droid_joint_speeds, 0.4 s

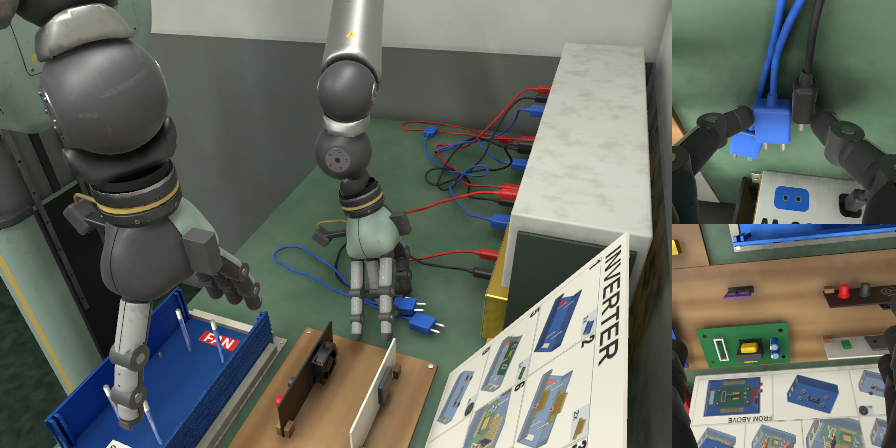R joints 124 50 -125 117 -74 15 62, 474 -282 215, 0 0 -100, 0 100 0, 126, tips 0 -75 145, 23 74 147, 0 74 147, -23 74 147. L joints 87 17 -115 96 -57 -24 77, 561 38 25, 35 -6 -94, -1 100 -7, 37, tips 0 27 145, 23 -101 130, 0 -27 147, -23 -103 129. Torso joints 777. Base. Camera 759 -521 567, -38 73 -57, 91 42 -7

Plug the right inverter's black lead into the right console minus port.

[0.00, 0.00, 0.00, 0.00, 0.00, 0.00, 0.00, 0.00, 0.000, 0.000, 0.000, 0.000, 0.000, 0.000, 0.000, 0.000, 0.000, 0.000, 0.000, 0.000, -0.02, 0.02, -0.01, -0.12, 0.06, 0.05, -0.13, 0.83, 0.000, 0.000, 0.000, 0.000, 0.000, 0.000, 0.000, 0.003, 0.000, 0.000, 0.000, 0.000, 0.000, 0.000, 0.000, 0.000]
